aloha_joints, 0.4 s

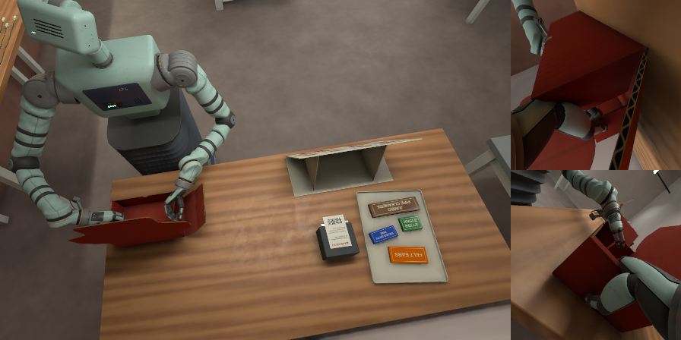R joints 38 45 -36 97 110 -73 -33, 454 -125 24, 1 17 -98, 7 98 17, 6, tips 11 31 102, 19 49 104, 4 50 104. L joints 9 24 -25 117 22 -35 -50, 496 117 59, 91 12 -40, -18 98 -13, 0, tips 13 -33 104, 18 -41 105, 4 -44 105. Torso joints 226. Base. Camera 821 407 1053, -43 3 -90, 16 99 -4
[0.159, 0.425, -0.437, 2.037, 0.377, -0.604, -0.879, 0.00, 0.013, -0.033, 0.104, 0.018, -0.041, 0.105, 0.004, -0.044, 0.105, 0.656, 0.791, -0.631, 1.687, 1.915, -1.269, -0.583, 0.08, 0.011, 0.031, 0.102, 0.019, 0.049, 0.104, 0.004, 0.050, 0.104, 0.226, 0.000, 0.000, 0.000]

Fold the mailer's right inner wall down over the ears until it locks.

[0.153, 0.416, -0.437, 2.021, 0.347, -0.565, -0.898, 0.00, 0.021, -0.062, 0.089, 0.016, -0.024, 0.095, 0.004, -0.032, 0.098, 0.655, 0.784, -0.643, 1.678, 1.898, -1.270, -0.583, 0.10, 0.013, 0.030, 0.103, 0.018, 0.051, 0.104, 0.004, 0.051, 0.104, 0.225, 0.000, 0.000, 0.000]
